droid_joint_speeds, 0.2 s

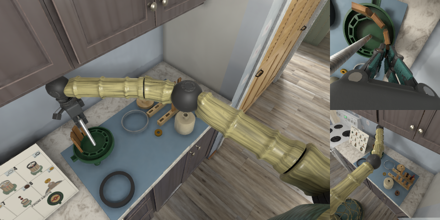R joints 92 3 88 44 92 90 -45, 977 74 192, 0 -2 -100, 100 -7 0, 9. Torso joints 757. Base. Camera 336 187 923, 42 -46 -78, -74 -68 0

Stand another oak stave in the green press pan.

[0.00, 0.03, 0.01, 0.05, 0.00, -0.02, 0.02, 0.77, 0.000, 0.000, 0.000, 0.00]
